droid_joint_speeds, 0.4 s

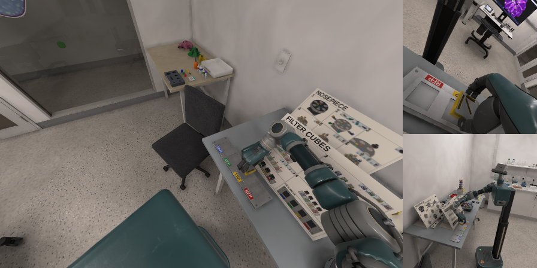R joints 64 2 -80 58 99 -94 -105, 464 114 80, -1 -1 -100, -94 35 0, 46, tips 15 15 124, 24 77 126, 6 77 125, -10 43 56, -22 42 51. Torso joints 824. Base. Head 47 51. Camera 107 55 680, 43 46 -78, 73 -68 0

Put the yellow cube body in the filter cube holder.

[0.02, -0.06, -0.10, -0.13, 0.04, 0.00, -0.16, 0.67, 0.000, 0.000, 0.000, 0.000, 0.000, 0.000, 0.000, 0.000, 0.000, 0.000, 0.000, 0.000, 0.000, 0.000, 0.000, -0.003, 0.000, 0.000, 0.000, 0.00, 0.00]
